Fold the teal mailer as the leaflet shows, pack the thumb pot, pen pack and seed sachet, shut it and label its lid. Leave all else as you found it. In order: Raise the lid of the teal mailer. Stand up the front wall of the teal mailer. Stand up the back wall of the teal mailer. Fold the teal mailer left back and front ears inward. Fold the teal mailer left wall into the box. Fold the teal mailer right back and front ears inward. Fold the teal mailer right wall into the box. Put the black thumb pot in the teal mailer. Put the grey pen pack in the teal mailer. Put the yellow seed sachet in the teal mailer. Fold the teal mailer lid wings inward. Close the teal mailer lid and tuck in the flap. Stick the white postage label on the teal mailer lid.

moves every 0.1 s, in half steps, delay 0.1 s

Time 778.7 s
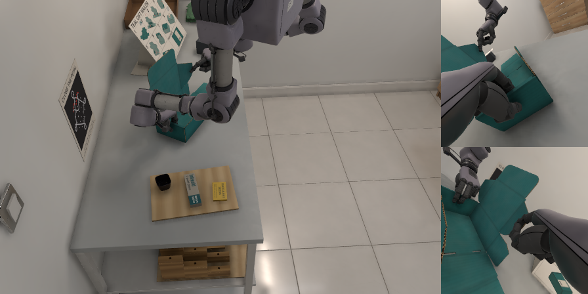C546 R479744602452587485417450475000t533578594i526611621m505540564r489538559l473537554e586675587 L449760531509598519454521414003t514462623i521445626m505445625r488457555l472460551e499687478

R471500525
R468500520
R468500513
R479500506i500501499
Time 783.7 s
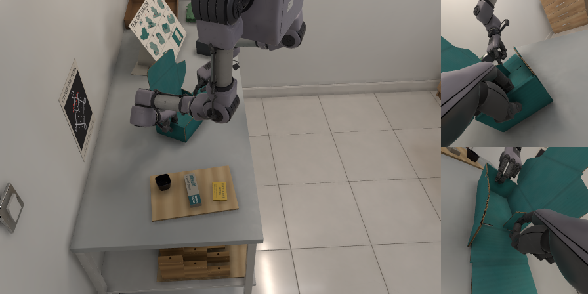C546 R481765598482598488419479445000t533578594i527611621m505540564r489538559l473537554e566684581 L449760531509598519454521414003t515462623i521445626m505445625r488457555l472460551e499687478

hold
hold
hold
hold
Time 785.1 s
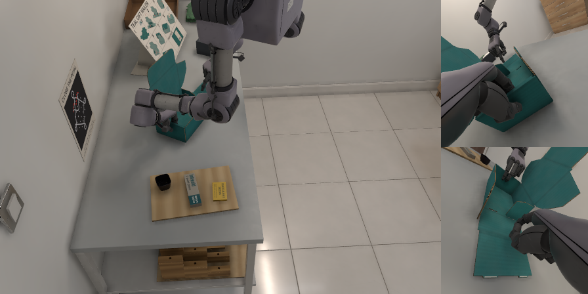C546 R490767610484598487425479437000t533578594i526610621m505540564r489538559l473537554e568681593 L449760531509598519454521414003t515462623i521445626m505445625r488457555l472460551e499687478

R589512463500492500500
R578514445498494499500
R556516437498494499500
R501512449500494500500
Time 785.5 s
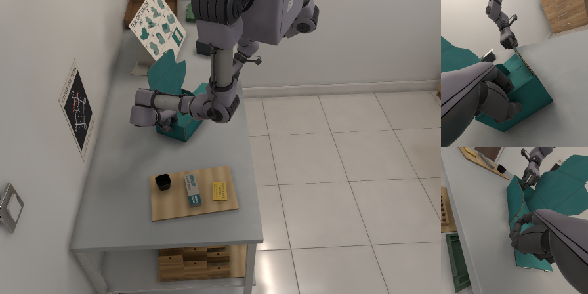C546 R509770602485598486428480433000t533578594i526610621m505540564r489538559l473537554e582676591 L449760531509598519454521414003t515462623i521445626m505445625r488457555l472460551e499687478

R459510468500494500500
R439504498500492500500
R439496519500492500500
R433486517
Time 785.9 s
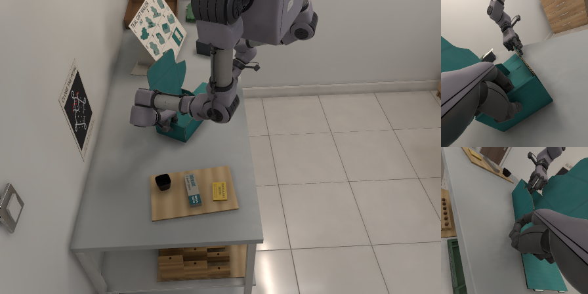C546 R504772595485598485432479430000t533578594i526610621m505540564r489538559l473537554e577680585 L449760531509598519454521414003t514462623i521445626m505445625r488457555l472460551e499687478

R425480499498498499500
R427468472
R436462446500500500500
R461470422500492500500i500504498
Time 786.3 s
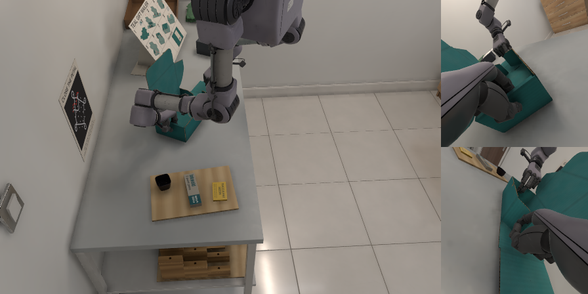C546 R488767595486598485434479428000t533578594i526608622m505540564r489538559l473537554e566684583 L449760531509598519454521414003t515462623i521445626m505445625r488457555l472460551e499687478

R484484413500482500500
R504496430500476500500i501505498
R513504453500474500500
R511504478
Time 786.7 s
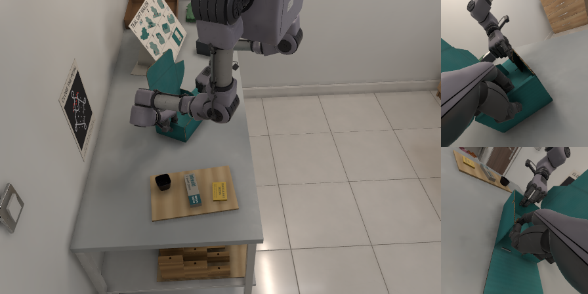C546 R483763579488598484442480421000t532578594i526610621m505540564r489538559l473537554e562686570 L449760531509598519454521414003t515462623i521445626m505445625r488457555l472460551e499687478

R505502494498494499500
Ri500499500
R503500500500500500500
hold
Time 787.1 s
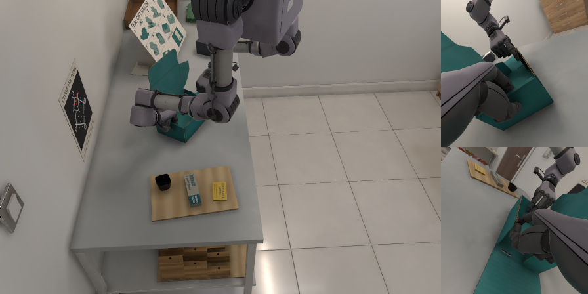C546 R484764576489598482448479417000t532578594i527612621m505540564r489538559l473537554e560686568 L449760531509598519454521414003t514462623i521445626m505444625r488457555l472460551e499687478

R500500503500502500500
R495500522500516500500t501500500i500499501
R491498542500530500500
R498498561500528500500
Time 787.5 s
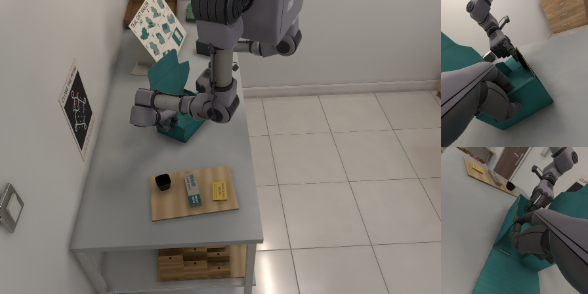C546 R484764578488598483444479420000t533578594i527611621m505540564r489538559l473537554e561686569 L449760531510598519454521414003t514462623i521445626m505444625r488457555l472460551e499687478

R506498570500516500500
R528500573t499500500
R542500562502502501500
R534502534
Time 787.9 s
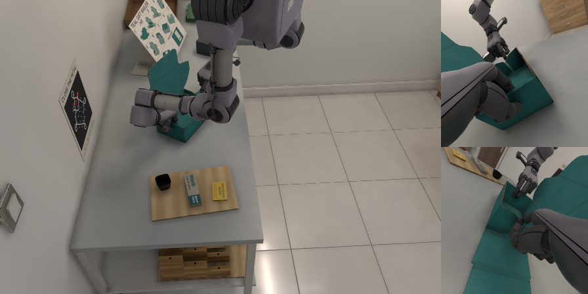C546 R485763592486598485433479428000t533578594i526610622m505540564r489538559l473537554e566684581 L449760531510598519454521414003t514462623i521445626m505444625r488457555l472460551e499687478

hold
hold
hold
hold
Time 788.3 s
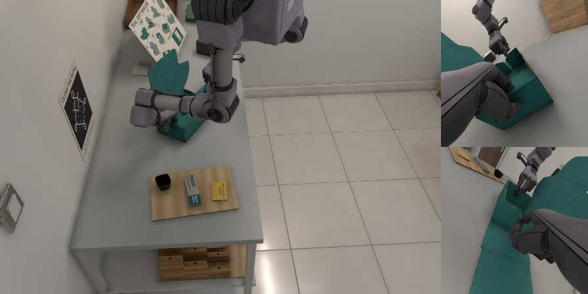C546 R489763597486598485433479429000t532578594i526610622m505540564r489538559l473537554e569683585 L449760531510598519454521414003t514462623i521445626m505444625r488457555l472460551e499687478

R522492529500496500500 L505510497t504471487i499518492m500516492
R542484559500492500500 L505508497t501490497i499506498m500506498
R544482566501488498500 L507506498t500501500i500499500m500501500
R526486550501484498500 L504506495m500499500
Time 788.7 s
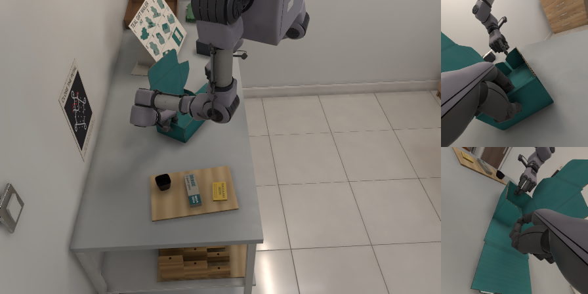C546 R493762603486598485435480427000t532578594i526610622m505540564r489538559l473537554e572680591 L449760531509598519454521414004t514463623i521445626m505444625r488457555l472460551e499687478

R496490530504476495500 L503506500493502502500i500499500
R471492512507472495500 L500506506488504505500t501500499m500499499
R473496501505480497500 L495506509488504505500t501502499i500497499m500497499
R492500501 L495506509489504507500t501505500i501493499m500495499r500501503l500501502
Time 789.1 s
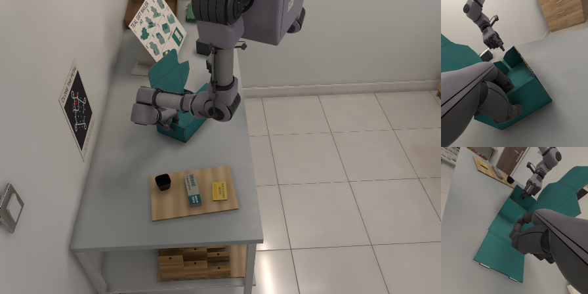C546 R494759610491599486448483416000t532578594i526610622m505540564r489538559l473537554e566680597 L450761531508599514452516414008t514465623i521443626m505442626r488457555l472460551e500687480

L499502507493502505500t501506501i501493499l500501504
Lt500504502i500496500r500502508l500501504
R498500499 Lt500501501i500500501r500502508l500501505
Lt500498501i500501500m500500501r500501508
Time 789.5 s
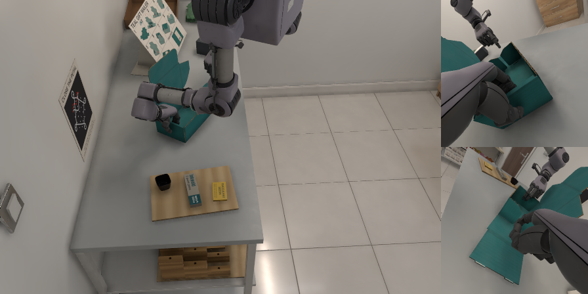C546 R493759610492599487451485414000t532578594i526610622m505540564r489538559l473537554e564681597 L449762532505599509450510414019t515471624i522436625m505438625r488459559l472461555e500686484

Lr500500507l500501503
Li500501499r500500506l500501502
Lr500499506
R500500503
hold
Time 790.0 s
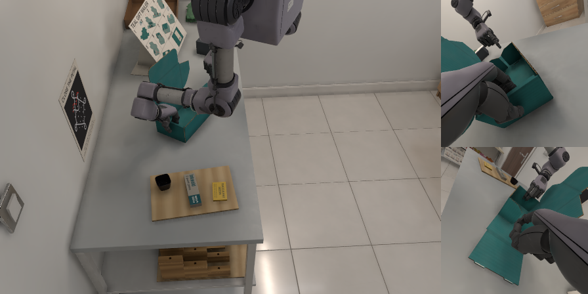C546 R492759610492599487451484414000t532578594i526610622m505540564r489538559l473537554e564681597 L448761532505599509450510414016t515469625i522438625m505438626r489461565l473462559e501686483

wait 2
Rt500498502
Rt499485516i500499501m500500502
Rt494453531i500497502m500501505r500501502l500500501
Rt488426528i500495503m500500506r500501504l500500503
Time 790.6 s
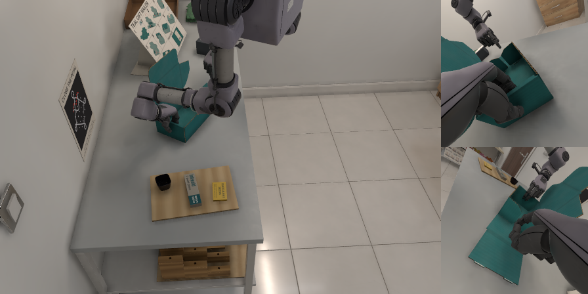C546 R492759610492599487450484415000t532575598i526610622m505540564r489538559l473537554e564681597 L448761532504599510450510414016t515469625i522438625m505438626r489460566l473462559e501686483

Rt485433515m500502507r500502506l500501504
Rt488451499m500503506r500502506l500501504
Rt493475495
Rt497488497
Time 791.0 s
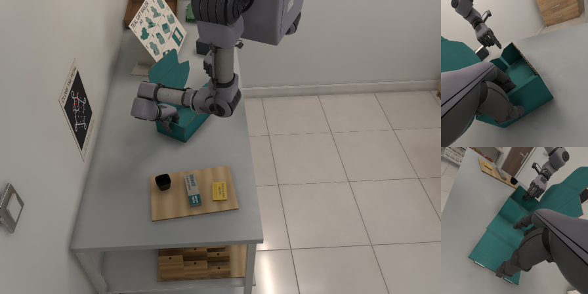C546 R492759610492599487450484415059t518500626i526605624m505542572r489539565l473537558e564681597 L448761532504599510450510414016t515469625i522438625m505438626r489460566l473462559e501686483

hold
Rt500501500 Lt500499500i500499501m500501500r500499503
R505508504t500509501i500496501 L504508501t500495500i500503501m500505500r500499501
R506518508t500512501i499493501 L503512503t500494500i500505500m500506500r500499500
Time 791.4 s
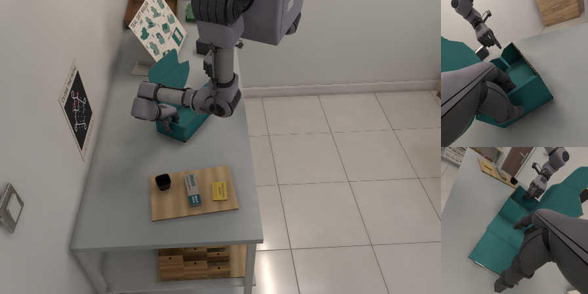C546 R492759610492599487450485415071t515488623i526605625m505544574r489540566l473537559e564681597 L448761532504599510450510414016t515469625i522438625m505438626r489460566l473462559e501686483

R508524512t500513500i499490501 Lt500494500i499507500m500506500r500500501
R507526514t500512495i499490500 L504510501t500499499i499507499m500506499
R507526514t500511490i499490497 Li499506499m500501499
R508526512t500511486i499490493 Lt501488496i500505498m500504497r500500502
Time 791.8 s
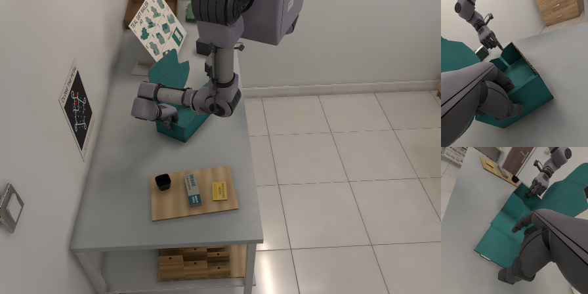C546 R494764613492599486451484415050t516504623i525594626m505544574r489540566l473537559e561681598 L448761533504599510450510414007t515466625i521444626m505444626r489460564l473462559e501686484

R507522511t500510489i499490489 Lt503472489i499511495m500511494r500499500l500500498
R503516505t500510494i500491487 Lt505459480i499517492m500517491r500499498
R502512501t500504498i500491491 L503512500t506457477i498519491m500518490r500499498l500500497
R502510501t500503499i500497495 L503516500r500499498
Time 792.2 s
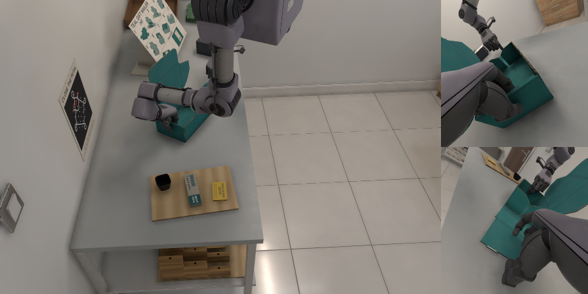C546 R495769615492599486451484415030t516517609i524580615m505544574r489540566l473537559e557681599 L448761533504599509450510414004t515465624i521446625m505446624r488458562l473462558e501686484

R502510501t500502499i500497498 L504522501r500499498l500500498
R502510501t500501500 L504526501t506459477i498519490r500499498l500500498
R500508500t500505499i499494499m500500499r500500499l500500499 L504528501r500500498l500500498
Rt500501500i500499500m500499500l500500501
